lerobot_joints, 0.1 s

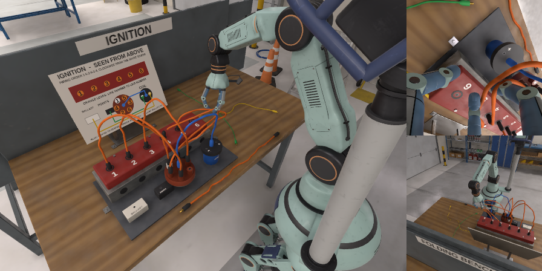R joints 17 21 94 14 70 -125, 451 -78 1038, -13 23 -97, -19 95 25, 45, tips 0 -30 147, 6 32 145, -25 15 146. Torso joints 275. Base. Camera 32 579 1621, 43 -58 -69, -80 -60 1
{"j1.pos": 16.8, "j2.pos": 20.5, "j3.pos": 93.8, "j4.pos": 14.0, "j5.pos": 69.7, "j6.pos": -124.9, "grip.pos": 32, "thumb_x.pos": 0.0, "thumb_y.pos": -29.9, "thumb_z.pos": 146.8, "index_x.pos": 6.4, "index_y.pos": 32.2, "index_z.pos": 145.4, "middle_x.pos": -25.2, "middle_y.pos": 14.8, "middle_z.pos": 146.3, "t1.pos": 275.2, "forward.pos": 0.0, "left.pos": 0.0, "turn_left.pos": 0.0}

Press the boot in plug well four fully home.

{"j1.pos": 18.6, "j2.pos": 20.0, "j3.pos": 94.3, "j4.pos": 14.4, "j5.pos": 70.7, "j6.pos": -128.3, "grip.pos": 33, "thumb_x.pos": 0.0, "thumb_y.pos": -26.9, "thumb_z.pos": 146.8, "index_x.pos": 42.4, "index_y.pos": 0.2, "index_z.pos": 142.4, "middle_x.pos": -22.4, "middle_y.pos": 12.7, "middle_z.pos": 146.3, "t1.pos": 275.3, "forward.pos": 0.2, "left.pos": 0.2, "turn_left.pos": 0.0}
